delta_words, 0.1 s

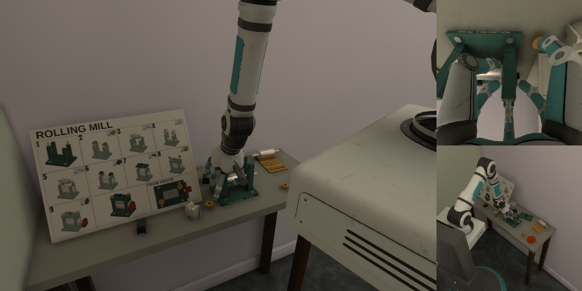R 11 475 701, -16 91 39, -85 -33 42, 72, tips 0 -42 147, 76 -25 147, 16 21 147, -37 51 147, -25 -8 147. Base. Camera 1364, 0 46 89, 100 0 0

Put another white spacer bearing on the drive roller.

R up 13 open 1t500500500i500500500m500501500r500500500l500500500 B500500500
